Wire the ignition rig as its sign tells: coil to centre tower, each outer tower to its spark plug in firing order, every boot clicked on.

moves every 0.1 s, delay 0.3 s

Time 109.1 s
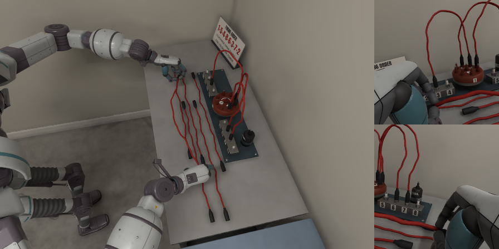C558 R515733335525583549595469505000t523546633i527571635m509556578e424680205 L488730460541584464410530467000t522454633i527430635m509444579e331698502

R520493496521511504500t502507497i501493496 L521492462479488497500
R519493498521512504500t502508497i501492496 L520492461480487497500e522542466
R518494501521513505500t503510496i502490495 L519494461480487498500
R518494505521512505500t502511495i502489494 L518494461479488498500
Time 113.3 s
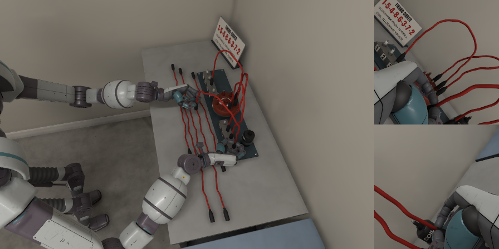C558 R553738370551524583583512445000t525546633i529571636m509556579e431736255 L509720413578524442443487419000t522455633i527430636m509444578e350751449

hold
R500515499t503522487i505479486
R500510499t501512493i502488492m500499505
R500506499t500498499i500501498m500501509
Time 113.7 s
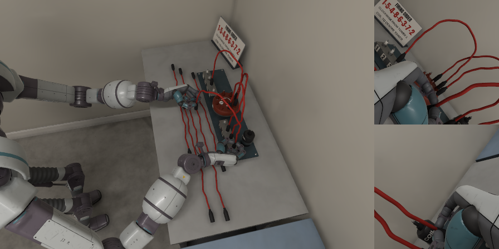C558 R553737370551524582583511445000t525546633i527571636m509556579e431736255 L509720413578524442443487419000t522455633i527430636m509444578e350751449

R500503499t499493501i499507500m500499512
R499500498t499492501i498508500m500499509 L504499504500499500500
R499497498t499493501i498507500 L507497512500497500500
R496496494t500497500i500502500 L513495523500494500500e509494501
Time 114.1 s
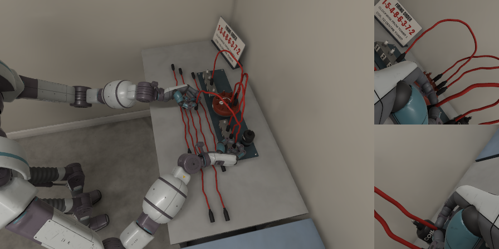C558 R553738370551525582583512445000t525544632i528572635m509556586e431736254 L509721413578524442443487419000t522455633i527430636m509444578e350751449

R492496488t500501500 L521495533500491501500
R487495482t500501500i500499500e492493477 L529495539499488501500
R483494480t500501500i500499500e491491474 L534498537499485501500t503492497m500500501e528495481
R477493484501499500500e488493474 L538499533499484500500t503491496i502509495e533486489
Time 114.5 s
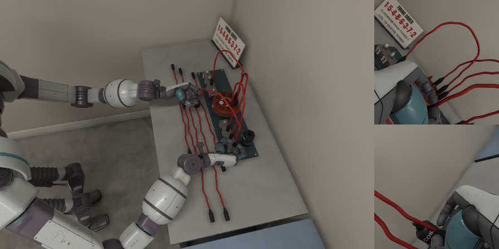C558 R551737368551525582583512445010t524537633i526579635m509554593e430735251 L513720420581524447448487415000t522455633i527430636m509444578e354749449

R469491492501498500500e487495477 L542499529500485500500t503489495i502510494e537475501
R466491500500497500500e488497481 L545500525500487500500t503488494i502512493e540473497
R470492506500497499500e491499488 L549501519500490501500t503487494i502513493e543475485
R477495508 L548502511500493501500t504486493i503514492e541477479
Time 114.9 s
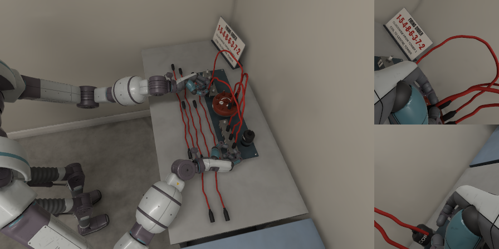C558 R545734362551524582583513445008t524538633i526578635m509554593e427733243 L526719434589525461463486408000t522455633i527430636m509444579e363746446

R484498508500498500500 L542502504e534479481
R491498506 L532503500e526483485
R496499503 L522502498500499500500t503486493e519487488
L514501497
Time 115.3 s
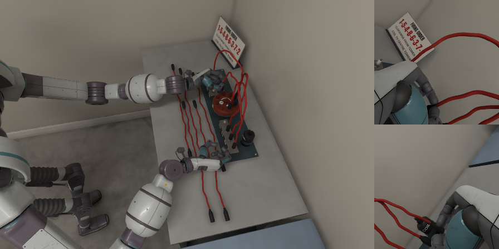C558 R532731363549524584584512448008t524538633i526578635m509554593e423732238 L545719444593525473476485404000t522455633i527430636m509444579e379735442

R500500500 L507501498t503487494i501512493
Lt502491496i500509495m500500499
Lt502494497i500507496
hold
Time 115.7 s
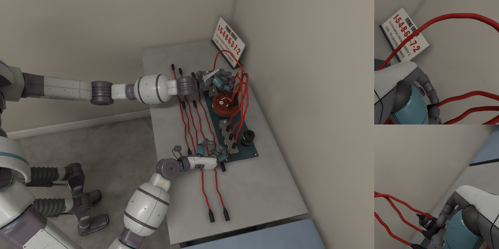C558 R530731365548524585585512449008t524538633i526578635m509554593e422733238 L556720443593525474477485404000t523454633i529430636m509444579e388729437

hold
L499502500499500500500
L499504500498500500500
L499506500498500500500
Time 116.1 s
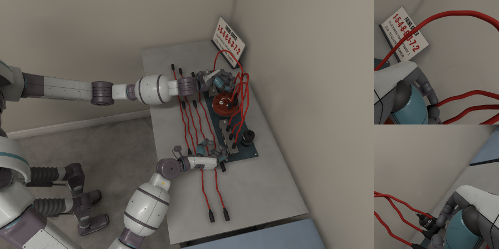C558 R530731365547524585585512449008t524538633i526578635m509554593e422733238 L556720443593525474478485404000t522455633i527430636m509444578e388729437

L500507500
L500508500
L500508500
hold
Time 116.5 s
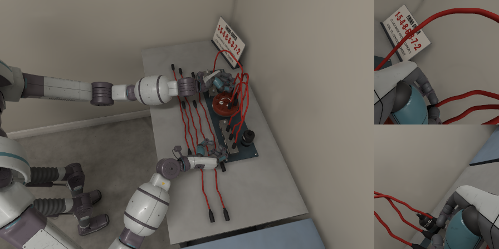C558 R530731365547524585585512449008t524538633i526578635m509554593e422733238 L556722443593524474477483404000t522455633i527430636m509444578e388730437

L500502500
hold
hold
L499506500t503490496i502510495m500500501
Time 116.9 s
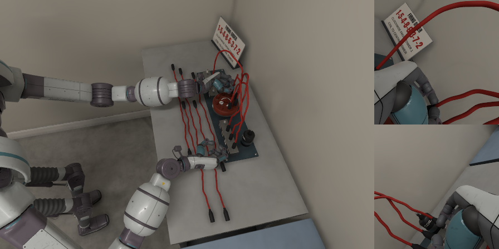C558 R530731365547524585585512449008t524538633i526578635m509554593e422733238 L556724443593524474477483404000t522455633i527430636m509444578e388731436

L499512500t503488495i502511494
L499515501
L499517501t503486494i502513493e497504500
L499521501t504484492i503515491e496504500
L500522501t504482491i504517490
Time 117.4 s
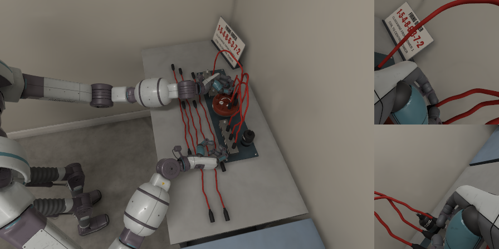C558 R530730365547524585585512449008t524538633i526578635m509554593e422733238 L555726443593524474477483404000t523455633i527430636m509444579e387731435

L500522502t504479489i504519488
Lt504477488i503521486
Lt505475486i505523484
hold
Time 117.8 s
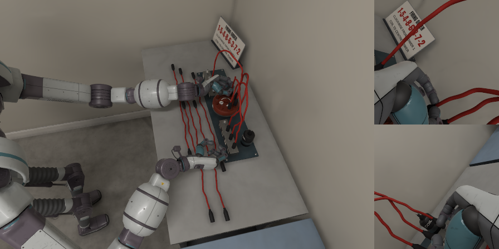C558 R529730364548524585585512449008t524538633i526578635m509554593e422732238 L555728443594523474477484404000t523455633i528431636m509444579e387732435

hold
hold
L500513501
L499508501t503482491i503516489m500501503
L499504502t501496497i500502496m500502509
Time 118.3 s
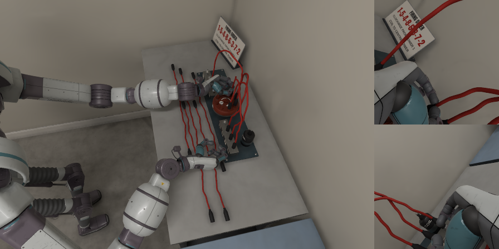C558 R529730364547524585585512449008t524538633i526578635m509554593e422733238 L555728443594523474477484404000t524455633i528431636m509444579e387732435

L499501502t501506500i499492499m500499509
L498500502t501507501i499491500m500502507
L495499502t501508502i499492501m500502505
L489496503t500504501i499497500m500501505
